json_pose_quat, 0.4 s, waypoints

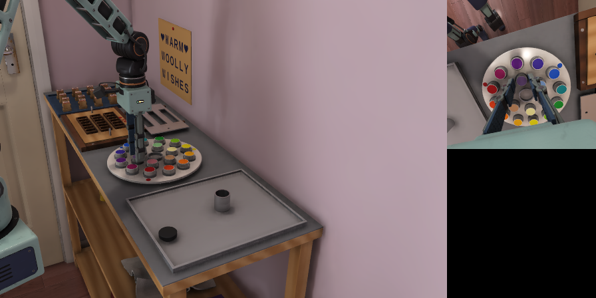R 476 167 49, -1 0 -100, 25 97 0, 36. Camera -102 -724 568, 64 63 -44, 71 -70 3
{"arm": {"position": [0.476, 0.167, 0.049], "rotation": [0.003, -0.126, -0.992, 0.000], "gripper": 0.036}}

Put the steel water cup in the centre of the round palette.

{"arm": {"position": [0.477, 0.141, 0.085], "rotation": [0.003, -0.126, -0.992, -0.004], "gripper": 0.044}}
